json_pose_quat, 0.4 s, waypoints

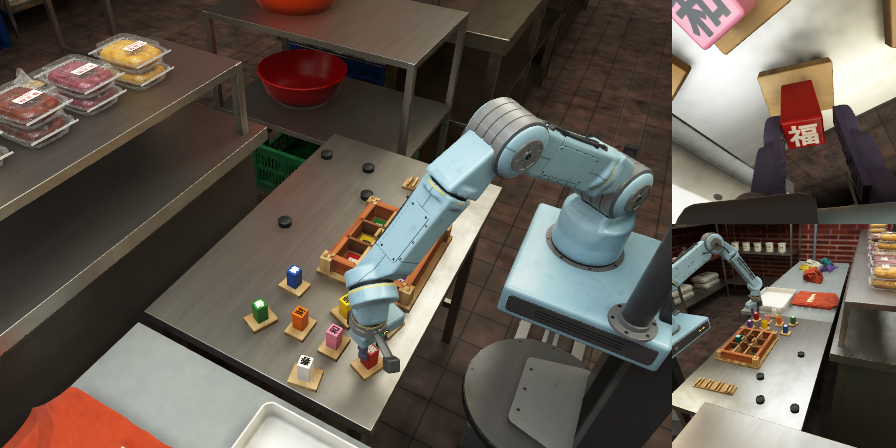R 374 461 57, 0 0 -100, -41 -91 1, 34. Camera 142 1046 938, 35 -67 -66, -88 -48 3
{"arm": {"position": [0.374, 0.461, 0.057], "rotation": [0.003, 0.978, -0.208, -0.001], "gripper": 0.034}}

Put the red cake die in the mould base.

{"arm": {"gripper": 0.015}}
